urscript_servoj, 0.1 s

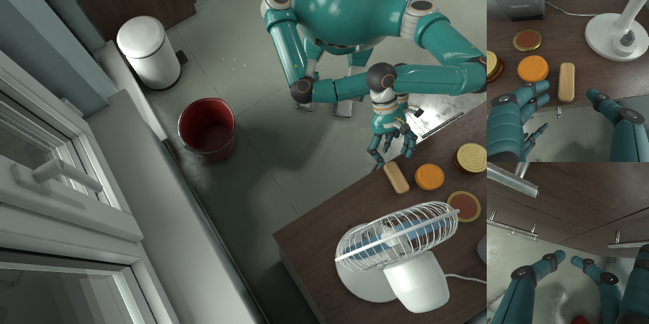R joints 125 3 -68 90 46 -98 128, 459 256 651, 50 22 -84, 82 -44 37, 53, tips 0 -12 145, 12 103 129, -12 12 147. L joints 152 63 -74 97 -108 114 1, 639 203 910, 53 40 -75, 59 -81 -1, 56, tips 0 37 145, 12 -36 146, -12 -36 146. Torso joints 149. Camera 1042 -17 1913, -28 -17 -94, -24 96 -10
servoj([2.1869, 0.0597, -1.1823, 1.5648, 0.7986, -1.7089, 2.2418]) # right
rq_move(149) # right
set_thumb([0.000, -0.012, 0.145]) # right
set_index([0.012, 0.103, 0.129]) # right
set_middle([-0.012, 0.012, 0.147]) # right
servoj([2.6590, 1.1036, -1.2915, 1.6881, -1.8848, 1.9928, 0.0198]) # left
rq_move(142) # left
set_thumb([0.000, 0.037, 0.145]) # left
set_index([0.012, -0.036, 0.146]) # left
set_middle([-0.012, -0.036, 0.146]) # left
set_torso([0.149])

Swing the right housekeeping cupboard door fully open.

servoj([2.1618, 0.0288, -1.1093, 1.5754, 0.7348, -1.7890, 2.1956]) # right
set_thumb([0.000, -0.012, 0.146]) # right
set_index([0.012, 0.105, 0.127]) # right
set_middle([-0.012, 0.011, 0.147]) # right
servoj([2.7085, 1.1039, -1.2901, 1.6832, -1.8685, 2.0179, 0.0142]) # left
rq_move(140) # left
set_index([0.012, -0.036, 0.147]) # left
set_middle([-0.012, -0.036, 0.147]) # left
set_torso([0.132])
